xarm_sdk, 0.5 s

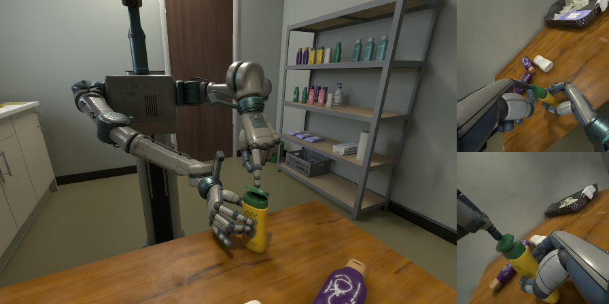R 691 275 81, 59 76 -26, 80 -60 7, 30, tips 15 18 122, 21 63 123, 4 61 123, -12 58 119, -28 101 98. L 626 296 175, -15 -1 -99, -98 -12 15, 0, tips 33 -78 94, 29 -110 115, 5 -29 74, -8 -26 68, -19 -28 65. Camera 1097 134 393, -92 21 -33, 22 98 0
right.set_servo_cartesian([691.4, 275.4, 81.1, 165.7, -74.2, 67.1])
right.set_gripper_position(271)
right.move_thumb(15.3, 17.6, 121.8)
right.move_index(20.6, 63.1, 122.8)
right.move_middle(3.8, 61.4, 122.9)
right.move_ring(-12.0, 58.4, 119.3)
right.move_little(-28.3, 101.5, 98.4)
left.set_servo_cartesian([625.6, 295.5, 174.6, 171.6, 0.3, -82.9])
left.set_gripper_position(0)
left.move_thumb(32.8, -78.3, 94.3)
left.move_index(29.0, -109.9, 115.5)
left.move_middle(5.4, -29.2, 74.4)
left.move_ring(-7.9, -25.8, 68.3)
left.move_little(-19.1, -28.5, 64.5)

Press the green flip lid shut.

right.set_servo_cartesian([691.5, 275.4, 81.1, 165.7, -74.2, 67.1])
right.set_gripper_position(134)
right.move_thumb(16.2, 31.2, 119.3)
right.move_index(20.7, 54.9, 120.8)
right.move_middle(4.2, 57.5, 121.0)
right.move_ring(-11.8, 55.9, 118.4)
right.move_little(-28.1, 100.7, 98.6)
left.set_servo_cartesian([622.3, 293.6, 148.4, 171.6, 0.3, -82.9])
left.move_thumb(32.7, -78.4, 95.1)
left.move_index(29.1, -110.7, 115.6)
left.move_middle(5.4, -28.9, 74.7)
left.move_ring(-8.1, -25.7, 68.2)
left.move_little(-18.3, -28.6, 64.3)
